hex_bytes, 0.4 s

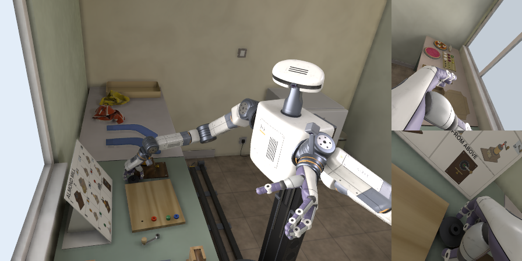R -250 1015 1291, 6 99 12, -97 9 -22, 43, tips 15 7 124, 15 86 125, 6 44 74, -10 40 66, -21 39 60. L 218 468 519, -87 39 -31, -37 -7 93, 96, tips 15 12 123, 21 -106 124, 4 -106 125, -13 -107 122, -28 -104 102. Base. Camera 1040, 4 48 88, 100 -8 0

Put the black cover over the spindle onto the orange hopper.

80180281A80080080091780180480080080C80080080081880080D80D800800800800800800800800800000800800800800800800800800800800800800800800800800800800
